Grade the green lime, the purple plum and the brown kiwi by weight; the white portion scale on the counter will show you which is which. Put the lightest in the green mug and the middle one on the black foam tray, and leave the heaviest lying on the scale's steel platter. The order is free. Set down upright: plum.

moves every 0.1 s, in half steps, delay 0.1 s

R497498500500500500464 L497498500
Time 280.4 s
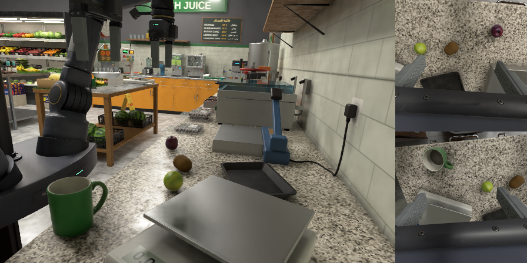C515 R452500390500600500520500598110e384454353 L474504458500600500520500598110e408454498

R501504504500502500500 L496498508
R507512513500504500500 L491500519500498500500
R516528526499510498500 L484500543500492500500
R526544540499516498500 L477498568500490500500
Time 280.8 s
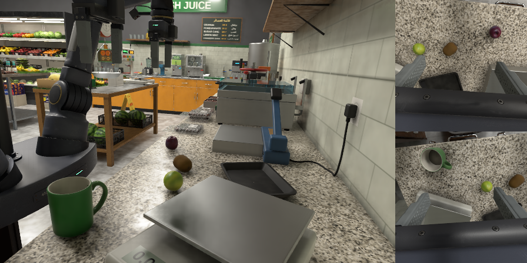C515 R453502391500600500522500597093e385454354 L473504461500600500519500598110e407454499

R536558553500520497500 L470498588500488500500
R541566561500522497500 L466498600500486500500
R545572566500524497500 L464498607500484500500
R547570565499526496500 L464500607500484500500
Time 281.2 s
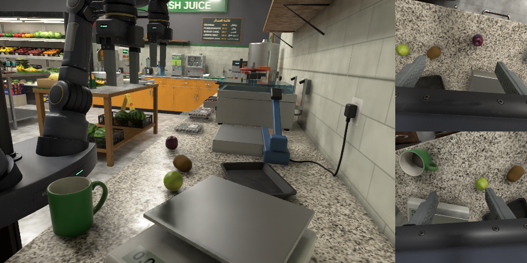C515 R461514403501600499536500593074e394455358 L468503480500600500509500600110e396454505

R547572565499526496500 L464500607500484500500
R544570565500526497500 L464498604503484500500
R547572565499526498500 L464498607503484500500
R545570563498524497500 L466498603500484500500
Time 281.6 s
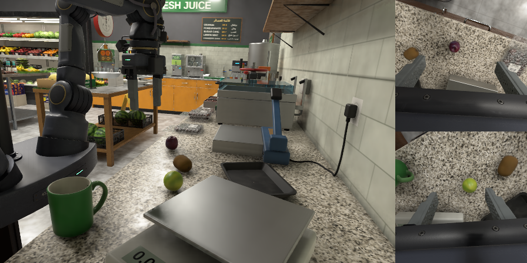C515 R471530417502600498554500584074e408458368 L460504503500600500497500600110e384456509

R544570565499524496500 L464498604500484500500
R545570563500526497500 L462498606502484499500
R544568562500524497500 L465498596502484499500
R544570562499524496500 L470498588501486502500
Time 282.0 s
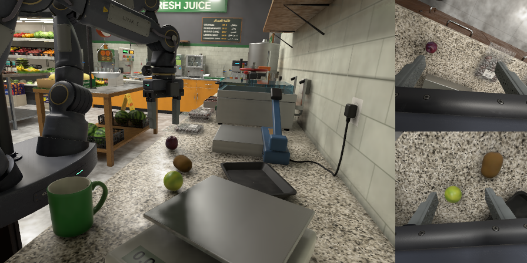C515 R482545431503600496569501573074e421466381 L453504525500600499486501599110e378457508

R542566559498524497500 L474498570501490502500
R538562554499522498500 L481498548503492500500
R529546541500516497500 L489498523502496499500
R519530526500510497500 L495496506
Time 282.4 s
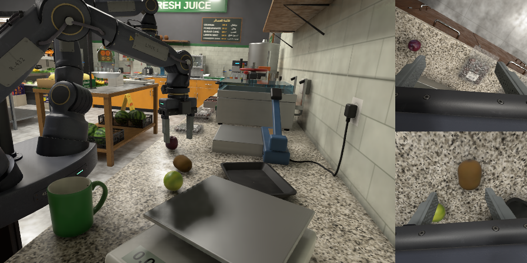C515 R490559443503600494579501561074e431477395 L449504539500600500478500598110e378456507

R508514514502506499500
R501504504
hold
hold
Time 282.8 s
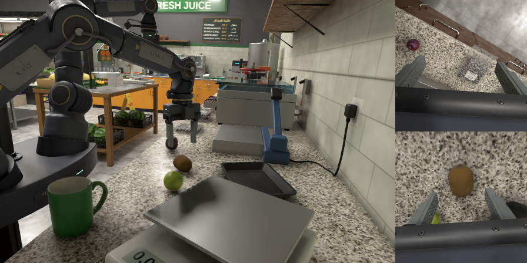C515 R492562446504600495582500557074e434481400 L449503539500600500478500598110e378456507

hold
hold
R496496498 L496498498
L495498496
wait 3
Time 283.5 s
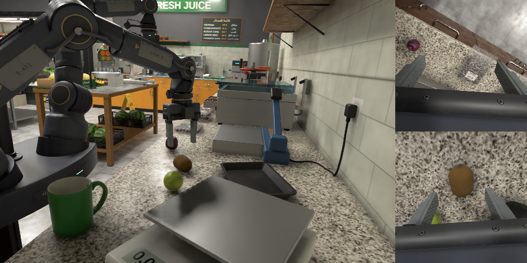C515 R492562446504600495582500557074e433481399 L448503539500600500478500598110e377456507

R498506497
R499518496499502498497
R499540496499504498500
R500556497500506500500
R501562494e520528503
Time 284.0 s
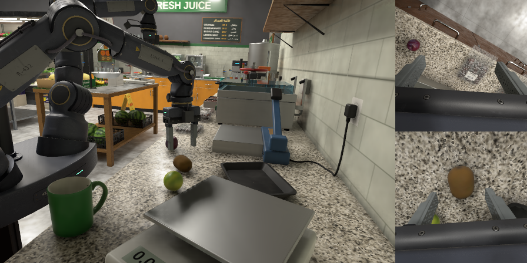C515 R492566446504600494583500556073e434482400 L448503539500600500478500598110e377456507

R501560494500502500497e520528500
R499546496
R499526498500500500497
R499510498
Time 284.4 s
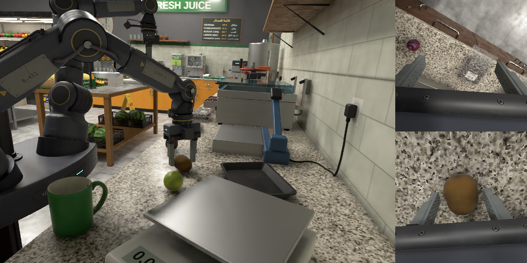C515 R493579445504600494584500555068e438487401 L448503539500600500478500598110e377456507

R499502498502500499497
hold
R497498500500500500497
hold
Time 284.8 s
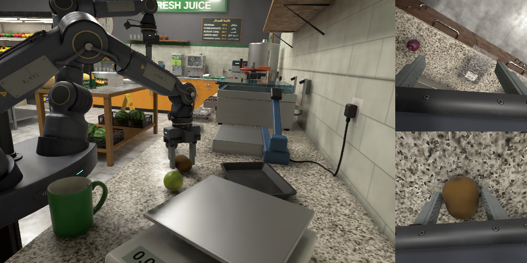C515 R493580445504600494584500555062e438488401 L448503539500600500478500598110e377456507

R497498500500500500497
R498498497
R498498497500500500497
hold
